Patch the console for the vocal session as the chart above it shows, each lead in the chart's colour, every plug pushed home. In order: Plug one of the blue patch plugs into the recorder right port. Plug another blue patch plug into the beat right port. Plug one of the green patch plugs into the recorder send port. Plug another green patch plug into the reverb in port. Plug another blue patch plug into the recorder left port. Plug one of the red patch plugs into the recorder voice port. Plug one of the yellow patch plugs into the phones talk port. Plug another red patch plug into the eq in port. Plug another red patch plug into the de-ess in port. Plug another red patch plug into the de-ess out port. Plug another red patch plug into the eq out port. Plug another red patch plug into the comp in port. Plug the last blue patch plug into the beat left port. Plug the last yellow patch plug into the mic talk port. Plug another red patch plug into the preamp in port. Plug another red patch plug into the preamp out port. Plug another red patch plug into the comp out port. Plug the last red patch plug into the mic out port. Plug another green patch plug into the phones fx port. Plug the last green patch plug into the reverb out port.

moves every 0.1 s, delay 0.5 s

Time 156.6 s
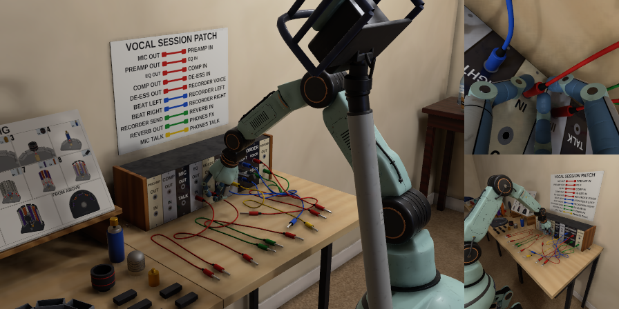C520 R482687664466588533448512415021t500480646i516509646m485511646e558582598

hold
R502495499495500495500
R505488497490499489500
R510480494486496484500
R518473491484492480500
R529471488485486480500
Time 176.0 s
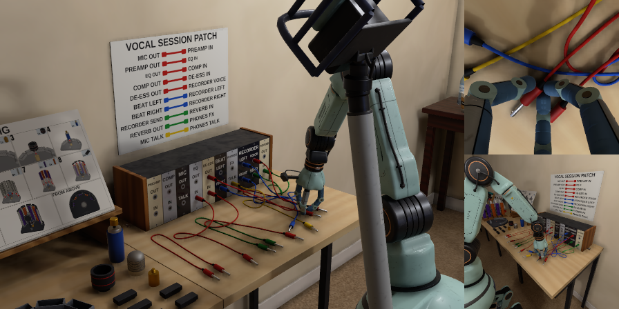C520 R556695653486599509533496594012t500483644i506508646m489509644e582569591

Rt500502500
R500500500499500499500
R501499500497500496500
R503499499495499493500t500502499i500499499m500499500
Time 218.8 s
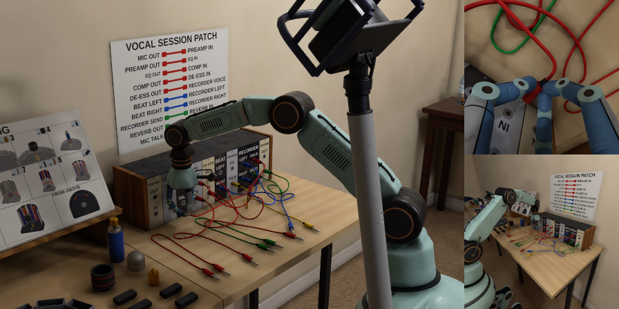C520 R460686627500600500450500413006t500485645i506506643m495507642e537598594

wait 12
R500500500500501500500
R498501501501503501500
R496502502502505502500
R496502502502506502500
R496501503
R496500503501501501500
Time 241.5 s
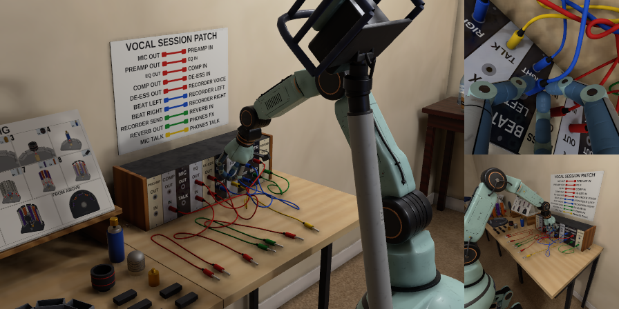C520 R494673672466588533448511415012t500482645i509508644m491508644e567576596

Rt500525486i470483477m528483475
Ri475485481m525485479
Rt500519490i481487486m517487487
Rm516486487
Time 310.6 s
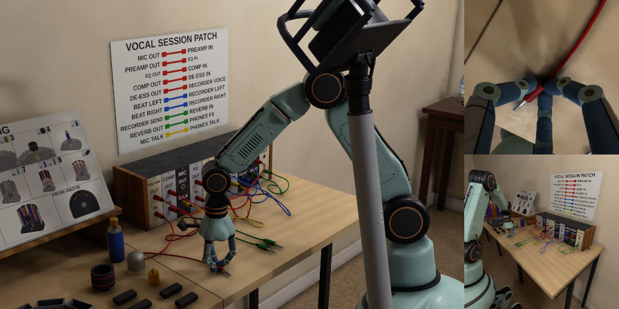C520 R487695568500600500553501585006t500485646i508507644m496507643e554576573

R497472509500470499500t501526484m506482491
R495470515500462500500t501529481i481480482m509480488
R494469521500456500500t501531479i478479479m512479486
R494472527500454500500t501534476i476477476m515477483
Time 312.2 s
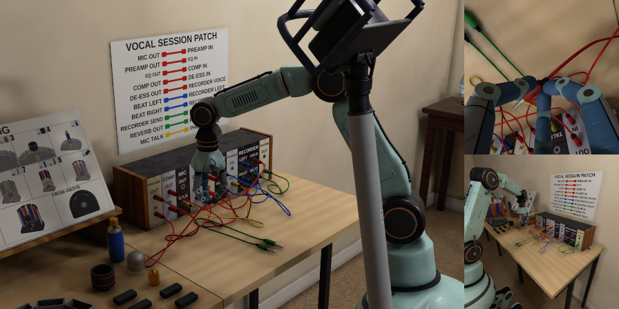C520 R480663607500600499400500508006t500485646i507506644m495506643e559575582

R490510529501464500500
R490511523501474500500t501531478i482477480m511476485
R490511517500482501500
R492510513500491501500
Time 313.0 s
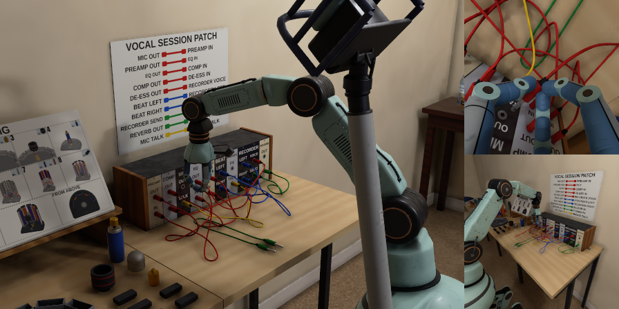C520 R472669634500600499449499414005t500485646i506505643m494505644e547588594

hold
hold
R499500501500501500500t501532478i484476481
R497500503500502500500
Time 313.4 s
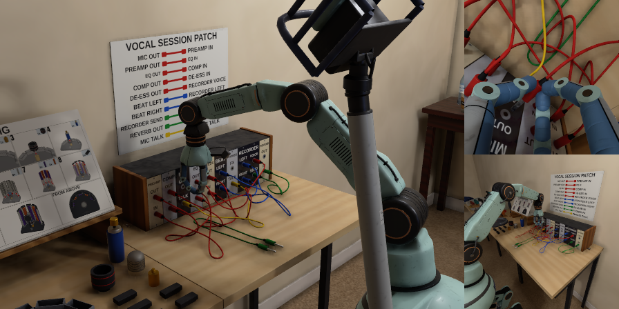C520 R470672637500600500451500413005t500485646i506505643m494505644e545591596

R496501503500502500500
R495501503500502500500
R496500504
R496500504
R496500504
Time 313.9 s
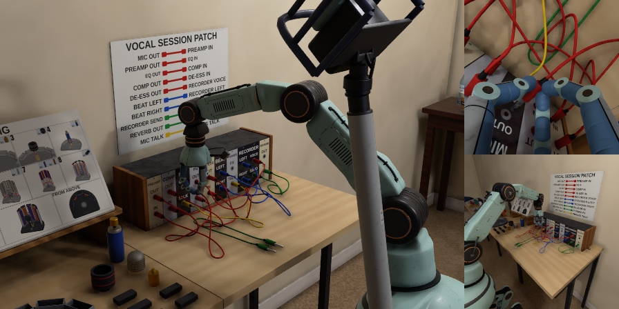C520 R470672637500600500450500413005t500485646i506505643m494505644e544592596

R496500504502500502500t501532477i485476481
R496500503504500504500
R498499502503500504500
hold
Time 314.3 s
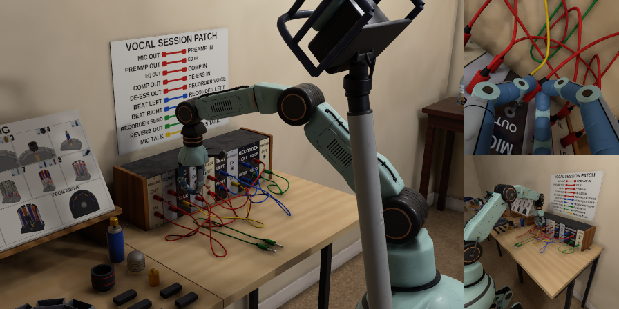C520 R468672639500600500448500414005t500485646i506505643m494505644e542594597

hold
hold
R499499501504500504500t501532478i486476483m510477486
R497499502508500508500i487477484m509477487
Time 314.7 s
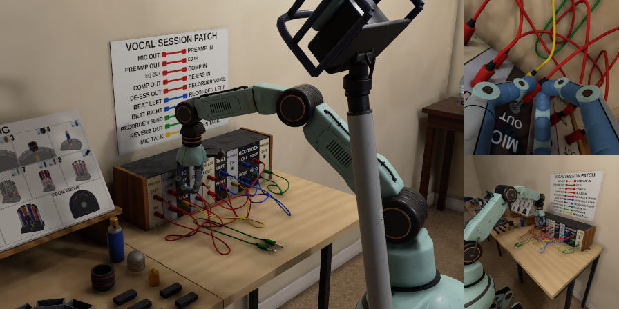C520 R466672640497600503448501414005t500485646i506505643m494505644e543593597

R497498503510500510500t501531479m509478487
R496499504510500510500t501524485i488485488m509485490
R497499503506500507500t500508496i496494497m503495497
Rt500498500i501500500m499500500
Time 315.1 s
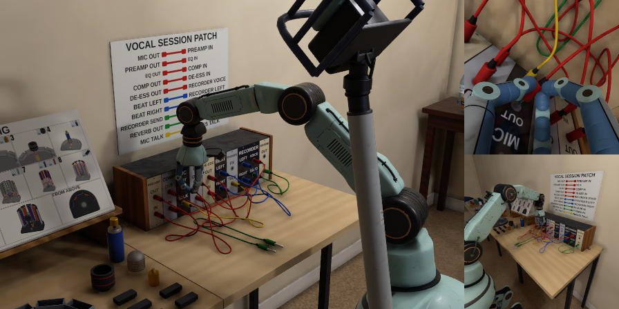C520 R466672641495600504448501414005t500485646i506505643m494505644e544592596

Rt500496500i503501500m497501500
hold
hold
R501501500501500500500t500501500
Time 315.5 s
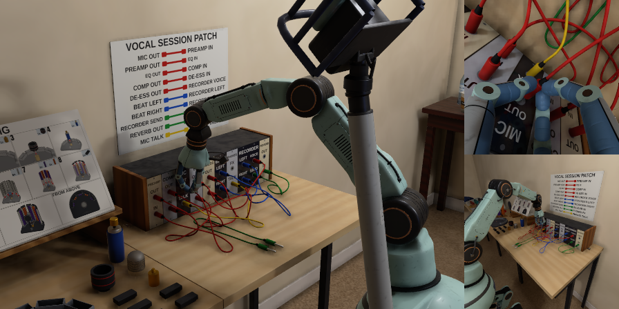C520 R465672642482597517448505415005t500485645i506506643m493506645e550585593

R502503500505499504500
R503504499510498509500
R504503498511498510500
R503503497509499509500t500501500
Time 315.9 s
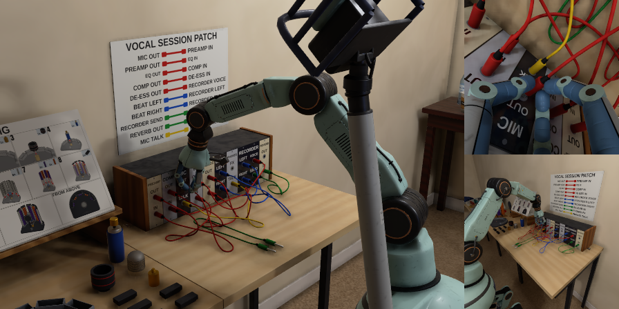C520 R464671642481597518448505415011t500482645i509507644m491507645e550585593

R501503498506500506500
Ri501497500
Rt500502500i501497501
Rt500499501i503497504m501498502
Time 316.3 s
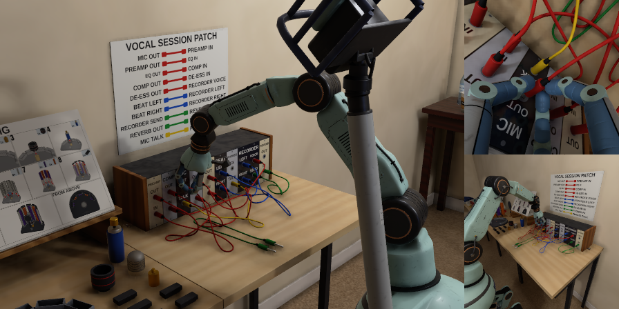C520 R465672642472592526449509415011t500483645i508509643m490507645e555580589

Rt500498501i502498503
Ri504500501m499499501
Rt500512495i488493492m511493492
Rt500523488i476485481m524485480
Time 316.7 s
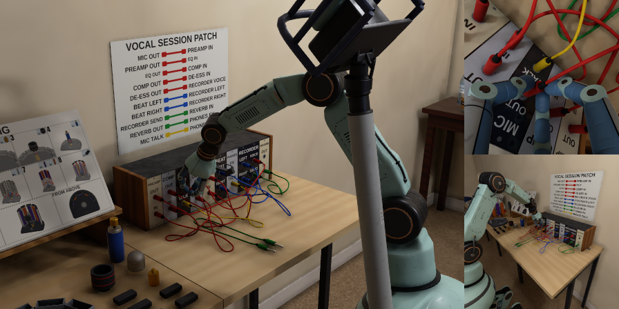C520 R465673641466588533448511415012t500482646i509508645m490507645e557579588

Rt500526485i473483477m527483476
Rt500525485i477483480m524483479
Rt500525485i476484479m525483478
R499499501
R498499502t500523487i479485482m522485481
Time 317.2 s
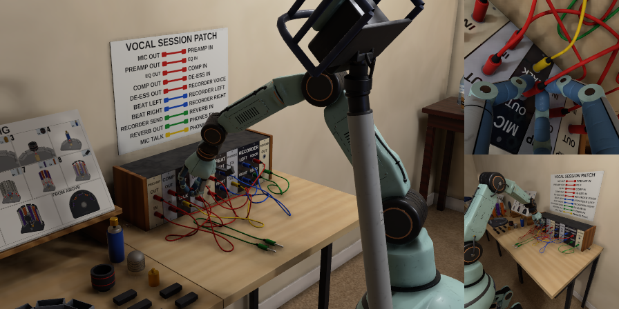C520 R465673642466588533448511415007t500483646i507506644m493506644e557579588

R496500504t500522488i480486484m521485483
R494500506t500524486i477484480m524483479
R491499508t500527483i474482476m526482475
R489500510t500528482i472481474m527481474
R488500511
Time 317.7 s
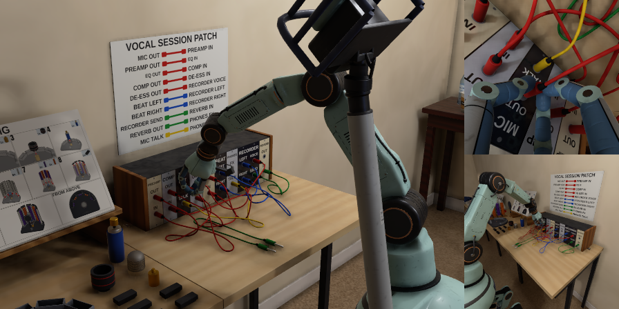C520 R465673642466588533448511415006t500484646i506506643m494506644e556579588

hold
R494499505
hold
hold
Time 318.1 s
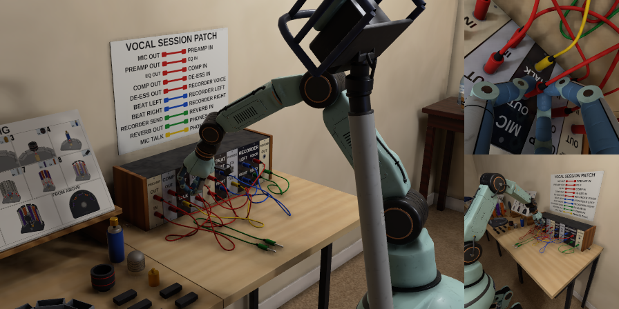C520 R463673643467588533448511416006t500484645i507506644m495507643e555580589

R498499502
R500499500t500527483
R500499499t500520488i480485483m519485483
R500499500t500507497i496495497m503495497
Rt500498501i509502502m490502502
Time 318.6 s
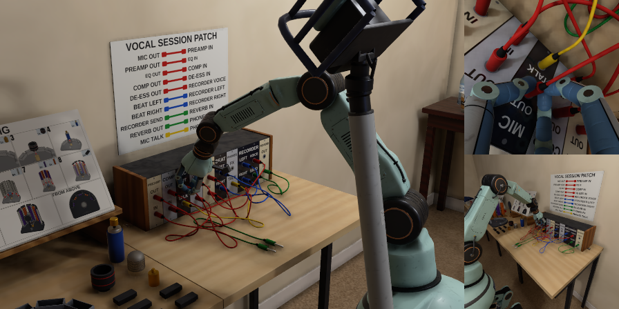C520 R462673644467589532448511416006t500485645i507507644m496507643e554581590

Rt500496501i511503503m488503503
Rt500497501i512503503m487503503
Rt500497501i509502502m492502502
Rt500499501i502501501m498501501
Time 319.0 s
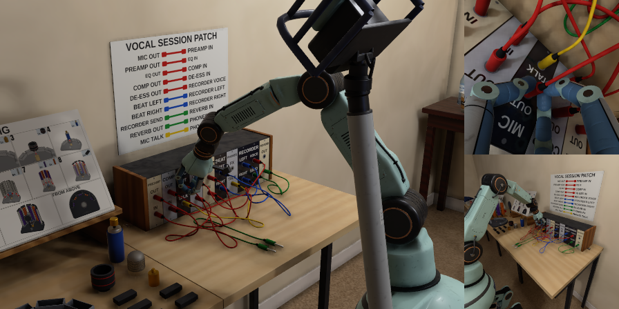C520 R463673644466588533448511416006t500484645i506507644m495507644e555580589

Ri499500500m501500500
Rt500501500
hold
hold
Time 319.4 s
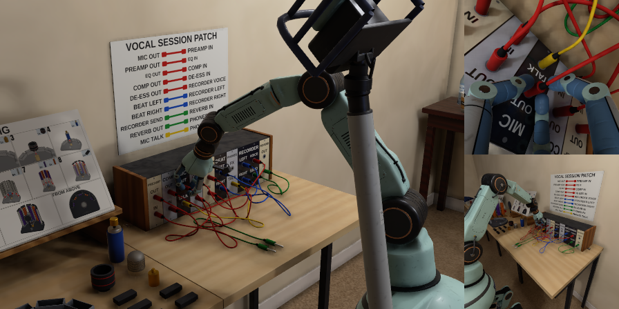C520 R463673644466588533448511415023t500480647i517510647m483510646e555580589

R501499499499500499500
R502496499497500497500
R503492498494500494500
R505490496492501492500
R508487493490504492500
R512485491489509493500
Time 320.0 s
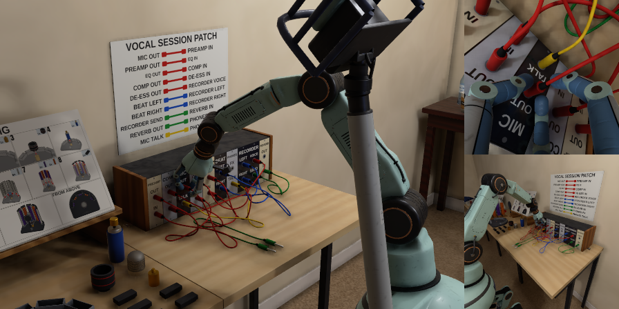C520 R463673644466588533448511415024t500480647i518510647m483510647e555580589

R517485488487518493500
R522487485486528494500
R526491482486536494500
R530495480487542494500
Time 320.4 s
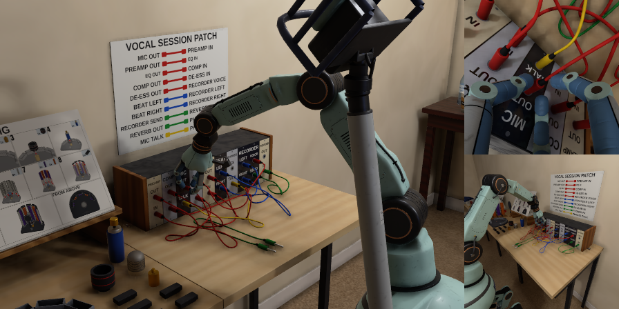C520 R465669642475594524448508415024t500480647i517510647m483510647e554581590

R532499480490545494500
R532503480493546495500
R532507480496546497500
R531509480498545499500
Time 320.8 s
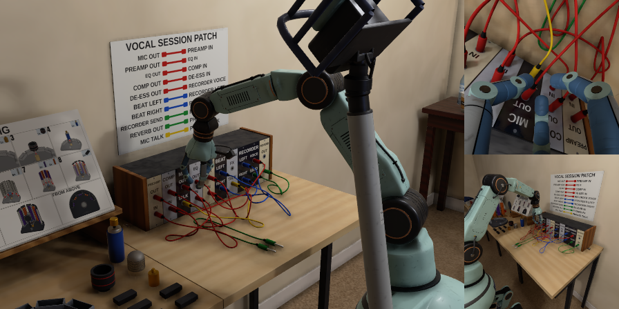C520 R473663636489599511424498435024t500480647i517510647m483510647e555580590

R531512480499545500500
R531514480499546500500
R529516481500545500500
R527518481500545499500
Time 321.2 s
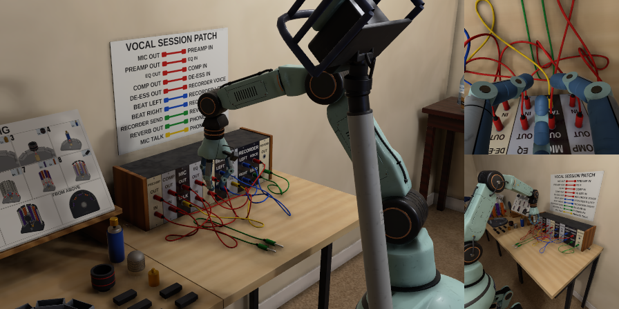C520 R487664627499600501400499497024t500480647i517510647m483510647e562575587

R526521482500545499500
R525522483500545500500
R522522484500545500500
R519522486500545500500
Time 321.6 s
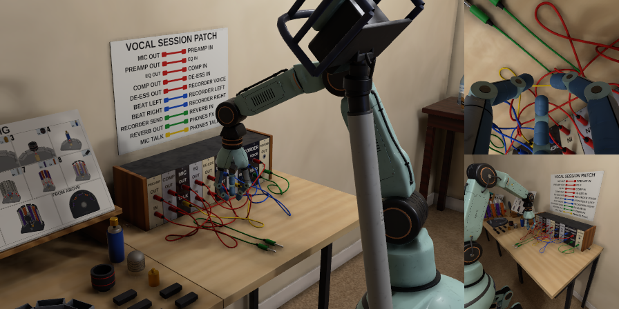C520 R500669618499600500421499561024t500480647i517510647m483510647e572569581

R515521488500541500500
R512519490500537500500
R509515493500528500500
R507512495500519500500
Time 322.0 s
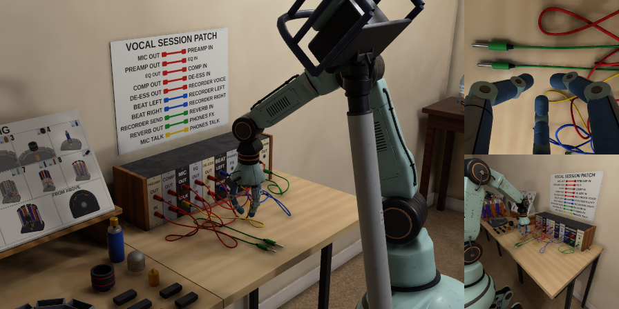C520 R512679610500600500478500597024t500480647i517510647m483510647e577567579

R504508496500510500500
R502505498500504500500
R501503499
hold
